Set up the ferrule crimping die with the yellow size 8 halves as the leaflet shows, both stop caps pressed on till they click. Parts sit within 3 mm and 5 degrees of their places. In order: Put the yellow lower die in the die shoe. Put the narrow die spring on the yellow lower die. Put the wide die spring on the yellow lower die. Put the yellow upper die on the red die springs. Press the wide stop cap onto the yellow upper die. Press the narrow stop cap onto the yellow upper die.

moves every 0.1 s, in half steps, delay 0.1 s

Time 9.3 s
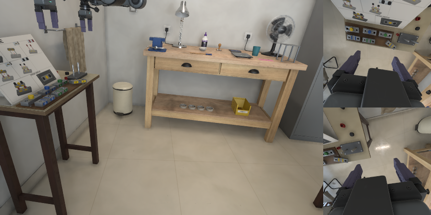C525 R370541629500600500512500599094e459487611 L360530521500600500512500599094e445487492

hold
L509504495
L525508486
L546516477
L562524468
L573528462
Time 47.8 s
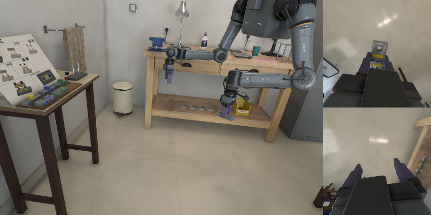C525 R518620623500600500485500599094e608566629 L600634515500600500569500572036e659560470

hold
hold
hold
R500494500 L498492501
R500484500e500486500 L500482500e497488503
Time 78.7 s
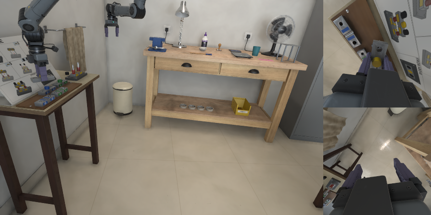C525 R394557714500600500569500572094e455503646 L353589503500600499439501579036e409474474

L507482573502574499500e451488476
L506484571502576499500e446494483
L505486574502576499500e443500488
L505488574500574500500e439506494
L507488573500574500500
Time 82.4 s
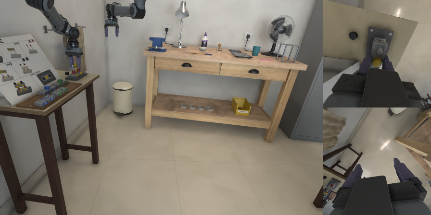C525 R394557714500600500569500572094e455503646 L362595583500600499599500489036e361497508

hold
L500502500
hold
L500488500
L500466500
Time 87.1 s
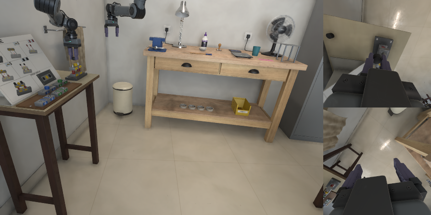C525 R395557714500600500569500572094e455503646 L359583592500600500599500489024e366501514

L520510496
hold
hold
hold
L501506502
L501512502
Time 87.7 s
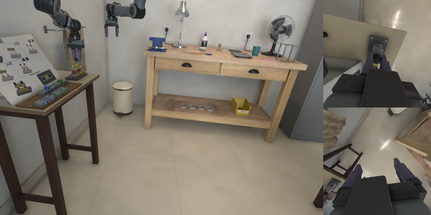C525 R394557714500600500569500572094e455503646 L363585592500600500599500489024e366501513

L500516500
L500516500
L500516500
L500518500
L500518500
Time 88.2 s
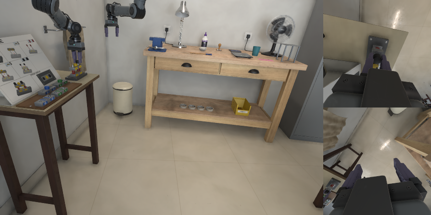C525 R394557714500600500569500572094e455503646 L363589592500600500599500489024e365500513

L500514500
L500510500
L500506500
L500500500
L500494500
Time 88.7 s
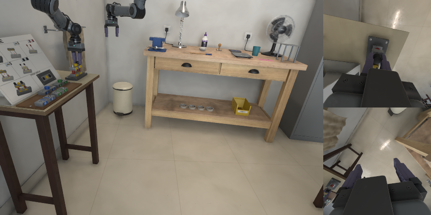C525 R394557714500600500569500572094e455503646 L363590592500600500599500488024e364500513

hold
hold
hold
L500494500500500500511
hold
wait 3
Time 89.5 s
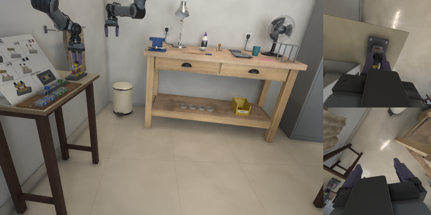C525 R395557714500600500569500572094e455503646 L363589592500600500599500488034e364500513

hold
L500488500
L493466501500498500500
L481456503501492502505e520504502
L467456504503486500500e523508509
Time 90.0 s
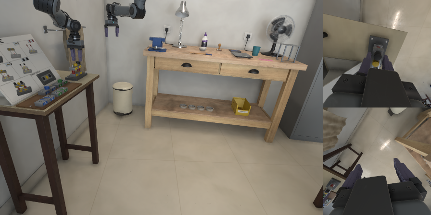C525 R395557714500600500569500572094e455503646 L361582592500600501600500491040e367501513

L451466507504478499500e522508513
L444482508506470500500
L438496508506466500500
L437504509506464500500
L435508510507464502500
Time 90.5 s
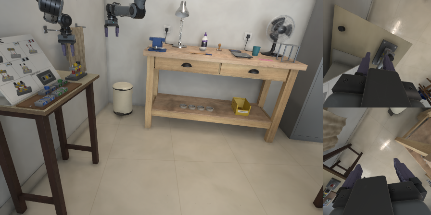C525 R394557714500600500569500572094e455503646 L346578594499600506598500519040e369502515

L435514510508464503500
L436520508508464503500
L438522508507462502500
L441524508507462505500
L441526508507464505500
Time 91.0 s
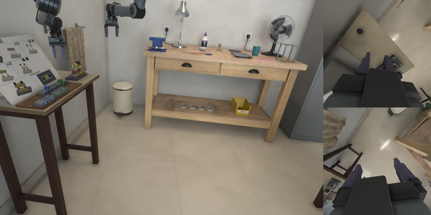C525 R394557714500600500569500572094e455503646 L330583597494599511587499550040e366501517

L443530507507464505500
L441530508505464506500
L443536507505468506500
L441544508505472506500
L450546506503478503500
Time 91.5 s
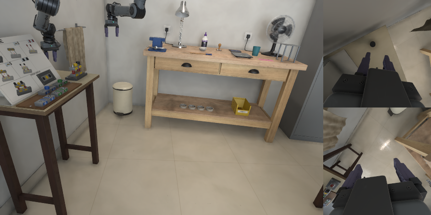C525 R395557714500600500569500572094e455503646 L312594599485598513564500577040e361501524

L464542504
L481530503500498503500
L494514500
hold
L500500500
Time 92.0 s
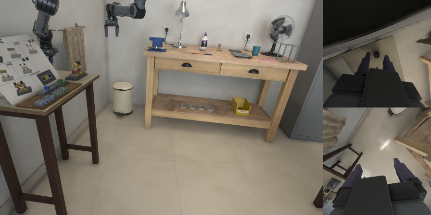C525 R395557714500600500569500572094e455503646 L307600600483598512560500580040e358501529

hold
L501510502
L501530502
L501538502
L500536500
L499526498
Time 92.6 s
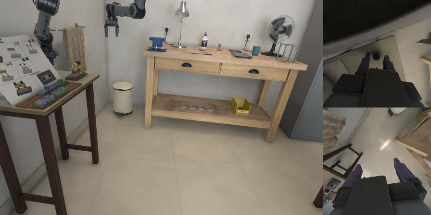C525 R395557714500600500569500572094e455503646 L307607600483598512560500580040e357501534

hold
L500502500
L500500500500500500460
hold
hold
hold
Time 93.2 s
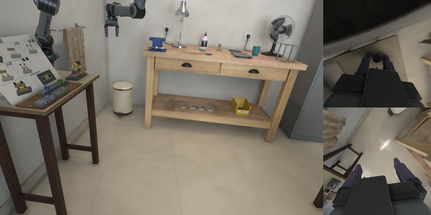C525 R395557714500600500569500572094e455503646 L307609600483598512560500580040e357501535

hold
hold
hold
hold
L502496499
L503478497
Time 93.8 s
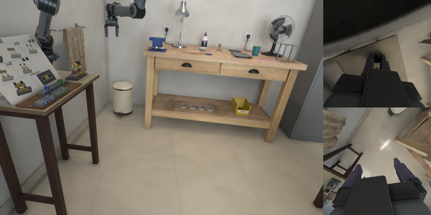C525 R394557714500600500569500572094e455503646 L307609600483598512560500580020e357501534

L507454496500502500500
L524438488500512500500
L541430481500522500500e514494427
L557436475500530500500
L565446471500536497500
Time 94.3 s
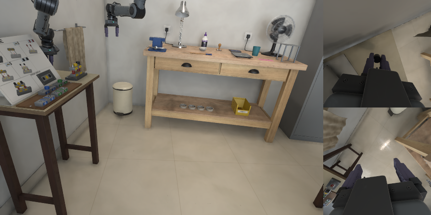C525 R395557714500600500569500572094e455503646 L313594597484598515569501572020e361500518

L573458469500538497500
L576468466500538500500
L581476465500540500500
L582480464499540498500
L582484464499538498500
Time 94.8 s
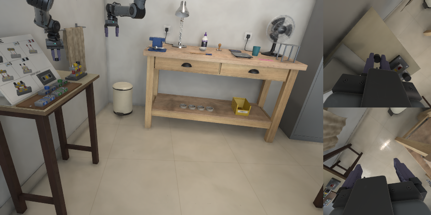C525 R395557714500600500569500572094e455503646 L334584588491598519590500543020e364494500

L584490463500536500500
L585496461502530499500
L584500463502524499500
L566506470500514500500
L544512478500506500500
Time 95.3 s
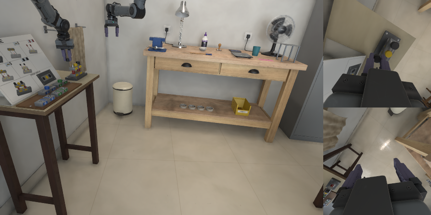C525 R394557714500600500569500572094e455503646 L357582577497598521599500515020e366486487

L523508491
hold
hold
hold
L497508500
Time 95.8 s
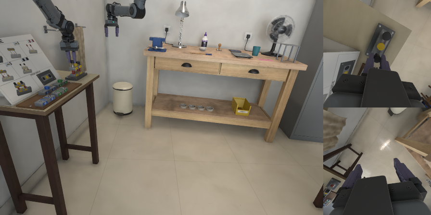C525 R394557714500600500569500572094e455503646 L361583575497598521599500514020e367486486

L497514500
L500514500
L500516500
L500518500
L500518500
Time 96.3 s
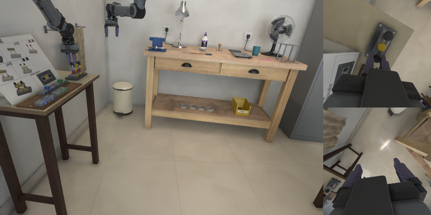C525 R395557714500600500569500572094e455503646 L361587575497598521599500514020e367487487

L500516500
L500514500
L498510501
L500506500
L500500500
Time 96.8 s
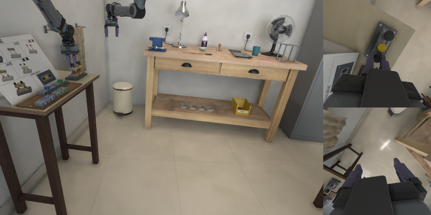C525 R394557714500600500569500572094e455503646 L361589575497598521599500514020e367487488

L500496500
L498494501
hold
hold
L498494501500500500512
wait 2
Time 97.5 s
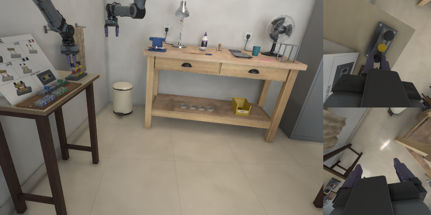C525 R395557714500600500569500572094e455503646 L361588575497598521599500514026e367487488

hold
hold
hold
L502490499
L502472499
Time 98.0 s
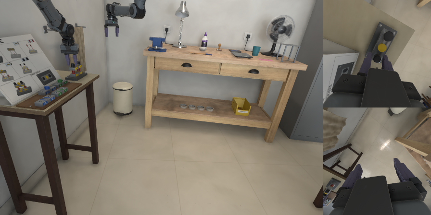C525 R395557714500600500569500572094e455503646 L361587575497598521599500514032e367487487

L510456497499500498540
L529446497499500498540
L551446496500500500540
L573454493500500500540
L587464491500500500538
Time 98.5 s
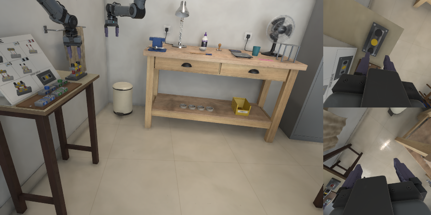C525 R394557714500600500569500572094e455503646 L371573574497598521599500514057e369482481

L590474492
L579484491
L557492493
L533496496
hold
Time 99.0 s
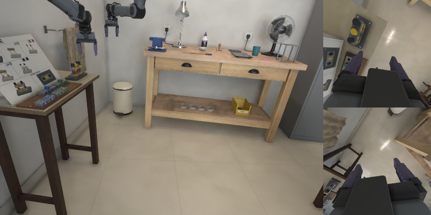C525 R395557714500600500569500572094e455503646 L390569572497598521599500514080e369481480

hold
hold
hold
hold
hold
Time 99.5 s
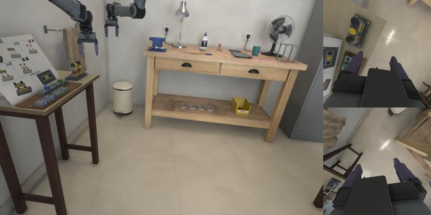C525 R395557714500600500569500572094e455503646 L390569572497598521599500514080e369481480

hold
hold
hold
hold
hold
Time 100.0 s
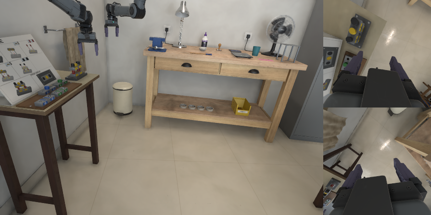C525 R395557714500600500569500572094e455503646 L390569572497598521599500514080e369481480

done
